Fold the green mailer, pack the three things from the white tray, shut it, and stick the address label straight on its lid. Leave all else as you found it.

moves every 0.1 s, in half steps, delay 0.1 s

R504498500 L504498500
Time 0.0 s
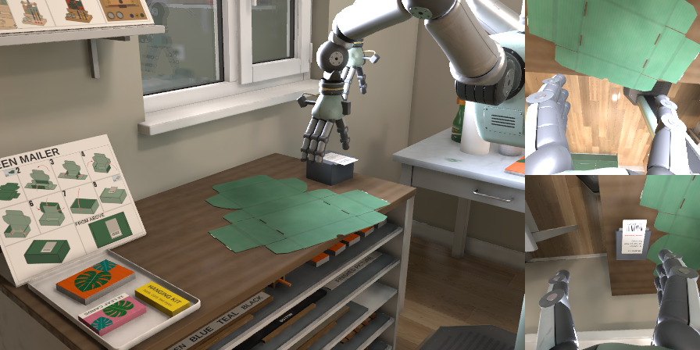C520 R570580673500600500434500425126t500425645i523574647m500574647r477574647e646499679 L540597567499600500567500574126t500576645i523426647m500426647r477426647e576502505

R504494500 L504492500
R504480500e496484496 L502480500e498482502
R504464500e496468498 L502462500e496464504
R504450500e496458496 L504450500e498454504
R504448500e496458494 L504448500e500454504
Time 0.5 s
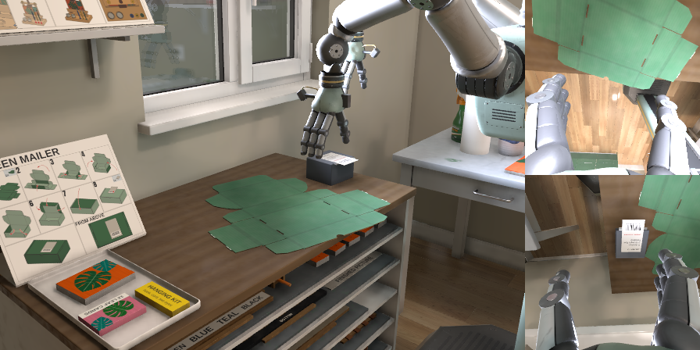C520 R570575673500600500434500425126t500425645i523574647m500574647r477574647e646495679 L540591567500600500567500574126t500576645i523426647m500426647r477426647e577498505

R504450500e496458494 L502450500e498456504
R504458500e496462496 L502456500e496460504
R502462500e496462496 L504460500e496462502
R502470502e494466500 L504468500e492464502
R504484500e494480502 L504484500e492478502
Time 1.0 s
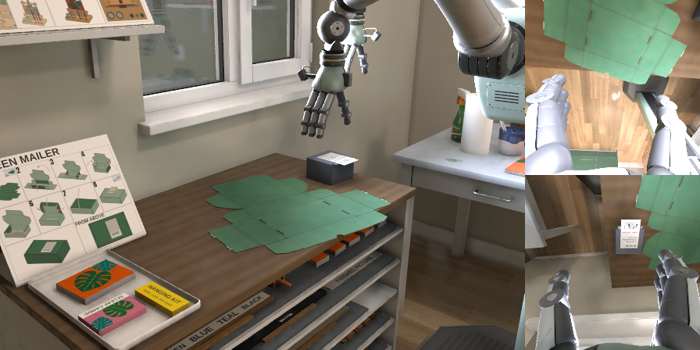C520 R570563673500600500434500425126t500425645i523574647m500574647r477574647e646483678 L540579567500600500567500574126t500576645i523426647m500426647r477426647e577486505

hold
hold
hold
hold
hold
B499503500
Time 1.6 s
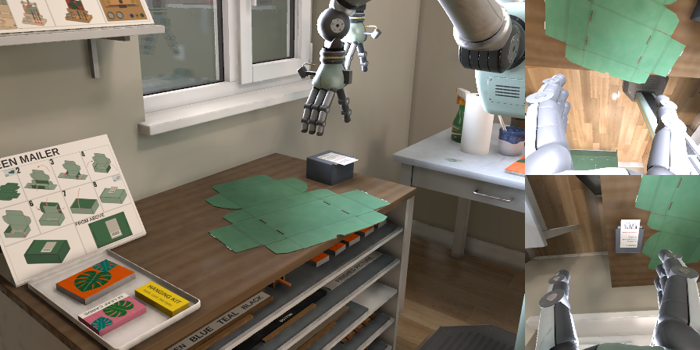C520 R570562673500600500434500425126t500425645i523574647m500574647r477574647e646481679 L540579567500600500567500574126t500576645i523426647m500426647r477426647e576484505

B498508500
B497514500
B495521501
B493527501
B492533500
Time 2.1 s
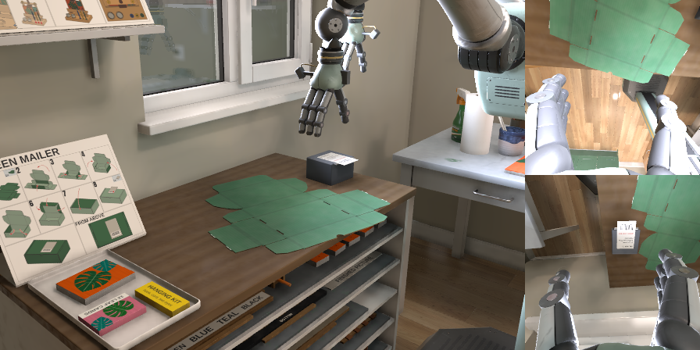C520 R567562669500600500434500425126t500425645i523574647m500574647r477574647e643481674 L537578562500600500567500574126t500576645i523426647m500426647r477426647e574484500

B491538500
B489542501
B488546501
R504498500 B488550501
B487555501
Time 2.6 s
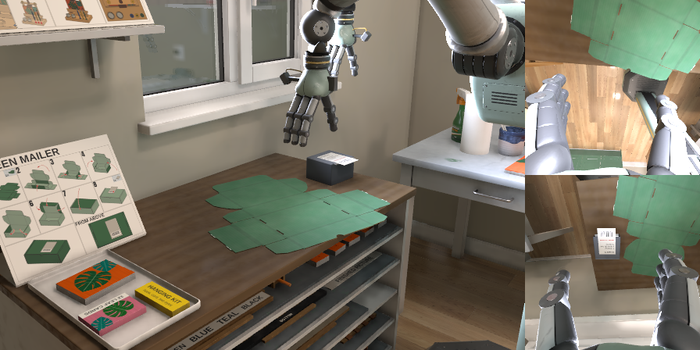C520 R556562648500600500434500425126t500425645i523574647m500574647r477574647e633481654 L527579542500600500567500575126t500576645i523426647m500426647r477426647e564484480

B486558501
B485560501
B484562501
B484563501
B484564501
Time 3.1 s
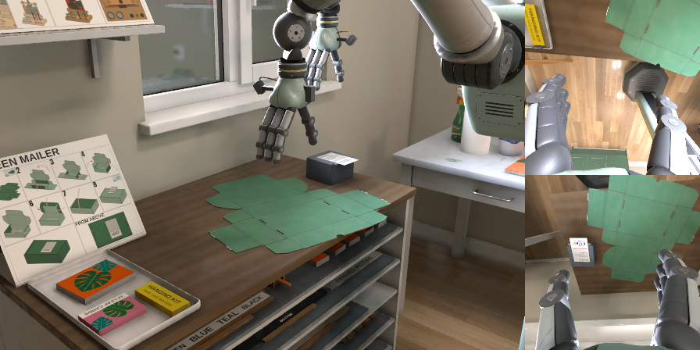C520 R541562618500600500434500425126t500425645i523574647m500574647r477574647e617481625 L512579512500600500566500575126t500576645i523426647m500426647r477426647e549484450

B484564501
B485562501
B485562502
B485561502
B486558501
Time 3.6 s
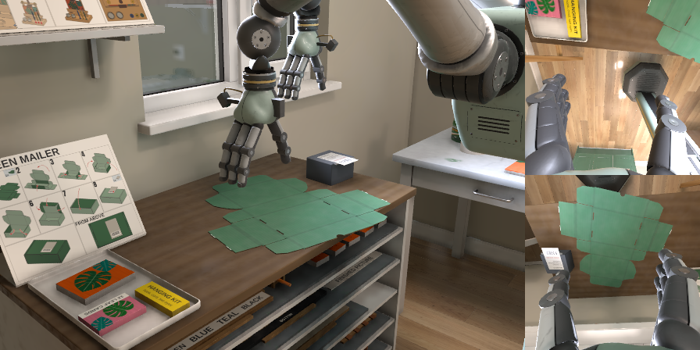C520 R524562586500600500435500424126t500425645i523574647m500574647r477574647e600481593 L495578480500600500566500575126t500576645i523426647m500426647r477426647e533483418

B487555501
B487552501
B488547501
B489542501
B490538500
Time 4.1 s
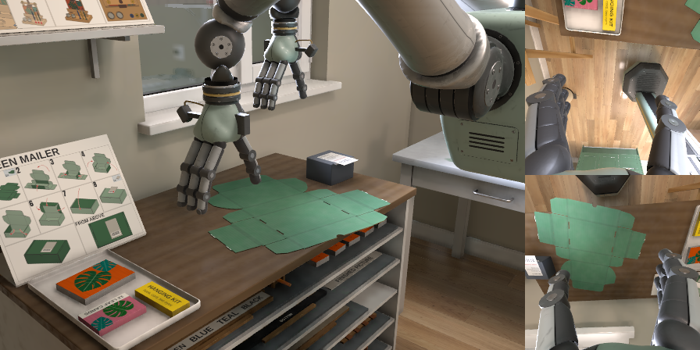C520 R510562558500600500435500424126t500425645i523574647m500574647r477574647e586481566 L481579452500600500566500575126t500576645i523426647m500426647r477426647e519483391

B492533500
B493528501
B495522501
B496515500
B498509500
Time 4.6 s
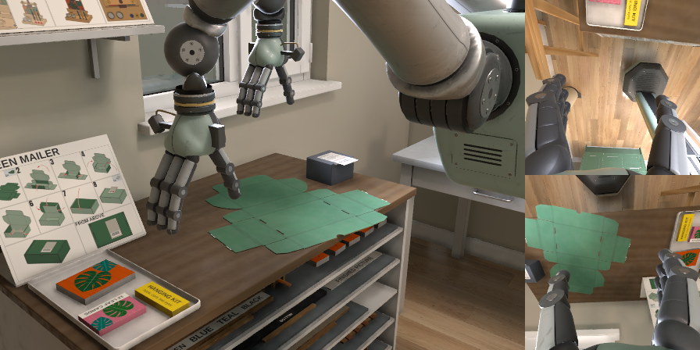C520 R502562542500600500435500424126t500425645i523574647m500574647r477574647e578481550 L474579435500600500566500576126t500576645i523426647m500426647r477426647e512483375

hold
hold
hold
hold
hold
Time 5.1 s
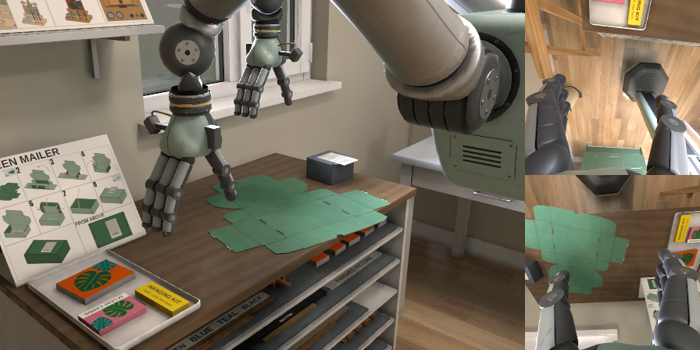C520 R501562541500600500435500424126t500425645i523574647m500574647r477574647e577481548 L473578434500600500566500576126t500576645i523426647m500426647r477426647e511483373

E497500
E479498
E449495
E415491
E391489
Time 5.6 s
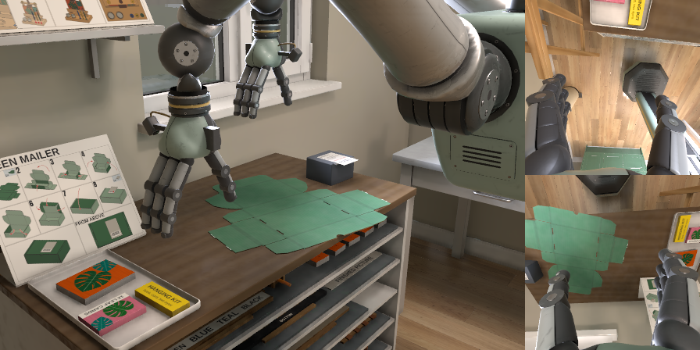C520 R501562540500600500435500424126t500425645i523574647m500574647r477574647e577481548 L473578434500600500565500576126t500576645i523426647m500426647r477426647e511483373

E385488
E398490
E429493
hold
hold
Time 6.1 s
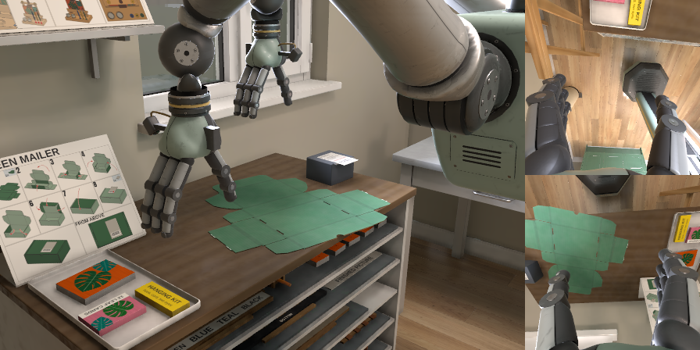C520 R501562541500600500435500424126t500425645i523574647m500574647r477574647e577481548 L473578434500600500566500576126t500576645i523426647m500426647r477426647e511483373

hold
hold
hold
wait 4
L503500497503496500500
L502500496506494500500
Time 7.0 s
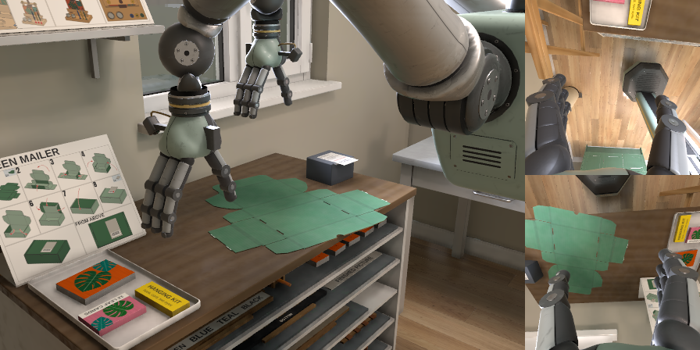C520 R501562541500600500435500424126t500425645i523574647m500574647r477574647e577481548 L473578434500600500566500576126t500576645i523426647m500426647r477426647e511483373

L500502494507494499500
L499504496509492498500
L500506497509490498500
L502506499511488498500
L501510502513486497500
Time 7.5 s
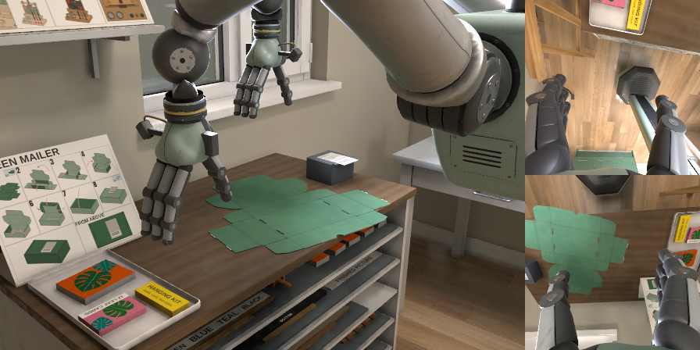C520 R501562540500600500435500424126t500425645i523574647m500574647r477574647e577481548 L472580433501600507560494580126t500576645i523426647m500426647r477426647e512488367

L501512502515486495500e501540473
L502514506515488495500e498546473
L503516513517488496500e498554473
L503520519519488494500e495558475
R504498502 L505520525519488492500e490560482
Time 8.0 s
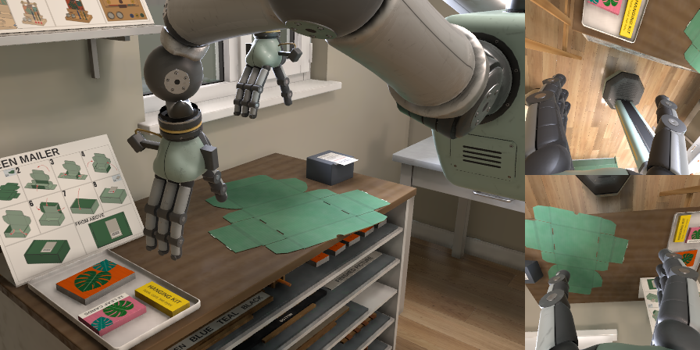C520 R501562540500600500435500424126t500425645i523574647m500574647r477574647e577481548 L472583434503598520550481585126t500576645i523426647m500426647r477426647e513500359

L507520533518490490500e484562487
L510520542519492492500e484566490
L510518549519494492500e480566496
L511516556518496490500e474562504
L514514562516498491500e469562513
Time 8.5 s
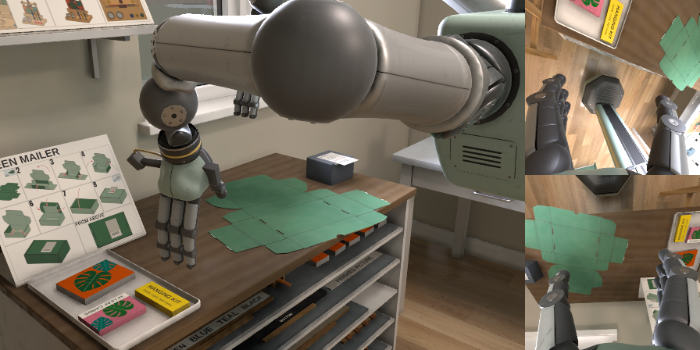C520 R501562541500600500435500424126t500425645i523574647m500574647r477574647e577481548 L473589444509591540539460583126t500576645i523426647m500426647r477426647e510516355

L515512566516500491500e467560517
L517506572513504491500e462548527
L518504574512506492500e459542535
L521502571510506494500e460540537
Re493502495 L521494574507506496500e460530542
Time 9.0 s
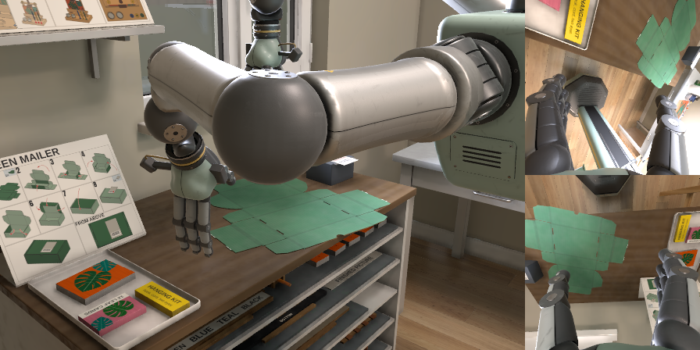C520 R501562541500600500435500424126t500425645i523574647m500574647r477574647e577481548 L476593463518584551536446576126t500576645i523426647m500426647r477426647e501530361

L521492571506508498500e457518545
L523488575504510499500e455510555
L521488571503510500500e455504555
L520488560500510503500e465494551
L519488552498510504500e466486550
